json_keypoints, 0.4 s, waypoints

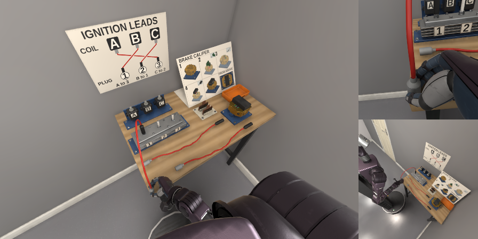R 295 17 25, 15 71 -69, 98 -21 0, 15, tips 13 24 104, 20 52 105, 5 52 105, -8 34 54, -18 33 49. Base. Head -23 51. Camera 118 -32 675, 57 -25 -78, -40 -92 0
{"arm": {"points": [276.6, -68.4, 108.0, 277.9, 20.2, 25.2, 311.9, 12.9, 25.2], "thumb": [13.0, 24.4, 104.3], "index": [20.0, 52.0, 105.2], "middle": [5.3, 51.7, 105.4], "ring": [-8.1, 33.6, 53.7], "little": [-17.6, 32.8, 48.6]}, "base": [0.0, 0.0, 0.000], "head": [-0.407, 0.897]}

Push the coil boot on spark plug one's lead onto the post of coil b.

{"arm": {"points": [306.0, -94.7, 147.7, 321.7, -6.4, 67.4, 341.1, -11.3, 68.3], "thumb": [14.8, 46.3, 96.9], "index": [18.6, 42.0, 101.5], "middle": [5.0, 40.4, 100.3], "ring": [-8.0, 33.5, 51.0], "little": [-17.3, 32.7, 46.1]}, "base": [0.1, 0.1, 0.000], "head": [-0.405, 0.895]}
